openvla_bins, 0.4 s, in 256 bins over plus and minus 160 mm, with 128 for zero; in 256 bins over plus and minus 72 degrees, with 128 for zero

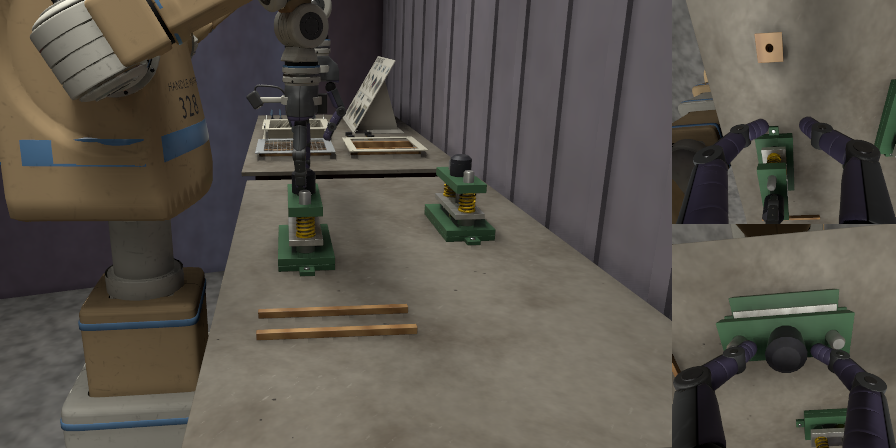R -55 -80 1016, 0 96 30, 4 -30 95, 54, tips 0 -35 146, 0 35 146. L -40 -177 1202, 0 95 30, 100 -2 7, 30, tips 0 23 146, 0 -23 146. Base. Camera 360, 0 -95 -30

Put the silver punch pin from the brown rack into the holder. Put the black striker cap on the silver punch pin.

127 128 128 128 56 106 109 128 128 128 128 128 128 128 128 128 128 128 128 61 128 128 128 128 128 128 128 128 128
